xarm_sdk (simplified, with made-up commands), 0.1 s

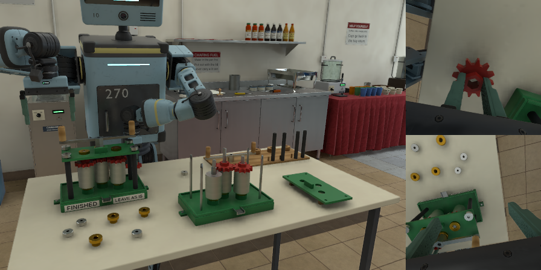R 442 -303 327, 0 1 -100, -1 -100 -1, 110. L 146 -7 52, 0 0 -100, 100 9 0, 27. Base. Camera 1473 -272 540, -88 39 -27, 40 91 1
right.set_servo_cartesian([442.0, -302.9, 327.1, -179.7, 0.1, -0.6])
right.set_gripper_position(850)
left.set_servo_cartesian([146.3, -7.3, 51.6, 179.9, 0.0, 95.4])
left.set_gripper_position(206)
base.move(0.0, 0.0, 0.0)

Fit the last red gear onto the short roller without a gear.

right.set_servo_cartesian([442.0, -302.9, 326.9, -179.7, 0.1, -0.6])
left.set_servo_cartesian([163.8, -1.2, 97.2, 179.9, 0.0, 90.5])
left.set_gripper_position(10)
base.move(-0.1, 0.1, 0.0)
